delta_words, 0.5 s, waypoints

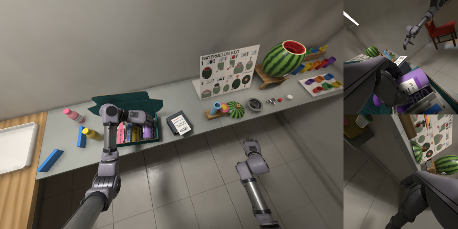R 490 803 134, 49 87 -5, 2 4 100, 96, tips 15 -12 123, 26 105 124, 5 106 125, -16 106 122, -40 102 103. L -150 680 254, 27 96 -4, -96 26 -7, 44, tips 14 -18 124, 23 -76 126, 5 -77 125, -13 -77 121, -33 -72 110. Base. Camera 1543, 0 90 44, 100 0 0

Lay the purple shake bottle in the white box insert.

R right 0t500500500r500500500 L down 9 tipaway 0 close 15t502483497i499511498m500505499r500502500l500500500 B500500500
